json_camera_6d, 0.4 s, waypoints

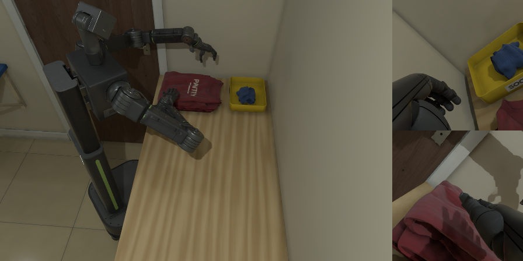R -151 -152 1702, 5 36 93, 14 -93 35, 25, tips 46 87 63, 22 121 81, 4 128 86, -15 122 81, -33 102 74. L 68 -412 1761, 10 63 77, -98 18 -3, 61, tips 13 -2 104, 18 -76 106, 3 -76 105, -11 -77 103, -23 -78 91. Base. Camera 1265, 1 -65 -76
{"right": {"position": [-0.151, -0.152, 1.702], "rotation": [-0.989, -0.117, 0.094, 0.143, -0.927, 0.347], "gripper": 0.025, "thumb": [0.046, 0.087, 0.063], "index": [0.022, 0.121, 0.081], "middle": [0.004, 0.128, 0.086], "ring": [-0.015, 0.122, 0.081], "little": [-0.033, 0.102, 0.074]}, "left": {"position": [0.068, -0.412, 1.761], "rotation": [0.161, 0.751, -0.641, -0.982, 0.184, -0.030], "gripper": 0.061, "thumb": [0.013, -0.002, 0.104], "index": [0.018, -0.076, 0.106], "middle": [0.003, -0.076, 0.105], "ring": [-0.011, -0.077, 0.103], "little": [-0.023, -0.078, 0.091]}, "base": [0.000, 0.000, 0.000]}

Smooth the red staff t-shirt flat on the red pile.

{"right": {"position": [-0.163, -0.165, 1.717], "rotation": [-0.989, -0.117, 0.095, 0.143, -0.928, 0.345], "gripper": 0.025, "thumb": [0.047, 0.088, 0.062], "index": [0.022, 0.120, 0.082], "middle": [0.004, 0.129, 0.086], "ring": [-0.015, 0.124, 0.080], "little": [-0.034, 0.103, 0.072]}, "left": {"position": [0.069, -0.412, 1.761], "rotation": [0.161, 0.750, -0.641, -0.982, 0.185, -0.030], "gripper": 0.062, "thumb": [0.013, -0.003, 0.104], "index": [0.018, -0.076, 0.106], "middle": [0.003, -0.076, 0.105], "ring": [-0.011, -0.076, 0.103], "little": [-0.023, -0.078, 0.091]}, "base": [0.000, 0.000, 0.000]}
